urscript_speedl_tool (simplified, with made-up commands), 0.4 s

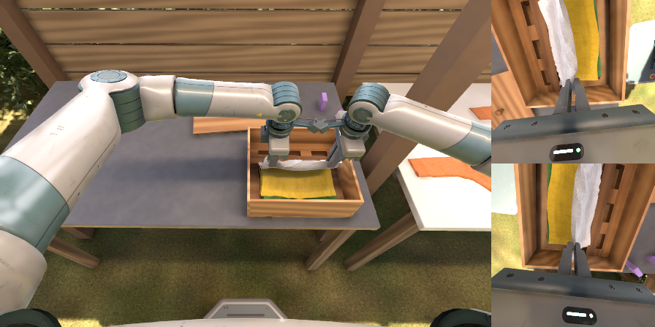R 266 614 443, 0 99 11, 2 -11 99, 6. L 83 613 445, 0 99 11, -1 11 -99, 9. Base. Head 0 54. Camera 754, 0 81 58, 100 0 0

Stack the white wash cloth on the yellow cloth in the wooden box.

right: speedl(in_tool([0.000, -0.060, 0.051, -0.06, 0.00, 0.00]), a=5)
right: rq_move(240)
left: speedl(in_tool([-0.002, 0.061, 0.056, 0.08, 0.00, 0.00]), a=5)
left: rq_move(243)
set_base([0.000, 0.000, 0.000])
set_head([0.00, 0.00])
